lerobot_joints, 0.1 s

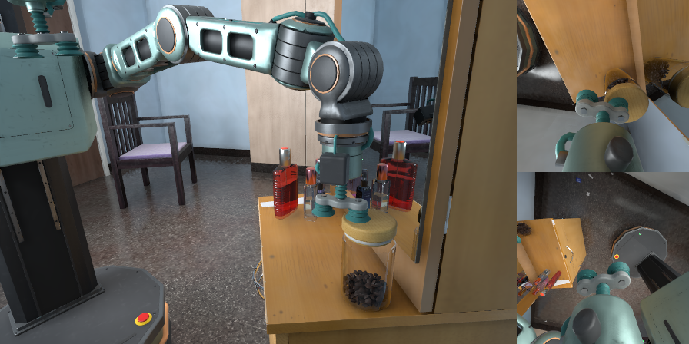R joints 142 2 67 91 65 -52 36, 460 14 960, -1 4 -100, -57 -82 -3, 40. L joints 103 0 -5 33 -13 -69 -65, 748 251 730, 0 1 -100, 97 25 0, 0. Torso joints 457. Camera 927 -92 913, -67 68 -29, 72 69 -5
{"right_j1.pos": 142.0, "right_j2.pos": 2.4, "right_j3.pos": 67.4, "right_j4.pos": 91.1, "right_j5.pos": 65.2, "right_j6.pos": -52.0, "right_j7.pos": 35.6, "right_grip.pos": 100, "left_j1.pos": 103.1, "left_j2.pos": 0.1, "left_j3.pos": -5.3, "left_j4.pos": 33.3, "left_j5.pos": -12.7, "left_j6.pos": -69.3, "left_j7.pos": -65.0, "left_grip.pos": 0, "t1.pos": 457.1}

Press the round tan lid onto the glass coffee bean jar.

{"right_j1.pos": 141.9, "right_j2.pos": 2.4, "right_j3.pos": 67.3, "right_j4.pos": 91.0, "right_j5.pos": 65.2, "right_j6.pos": -52.1, "right_j7.pos": 35.5, "right_grip.pos": 100, "left_j1.pos": 100.4, "left_j2.pos": 0.6, "left_j3.pos": -4.3, "left_j4.pos": 29.4, "left_j5.pos": -12.2, "left_j6.pos": -71.9, "left_j7.pos": -65.4, "left_grip.pos": 0, "t1.pos": 457.1}
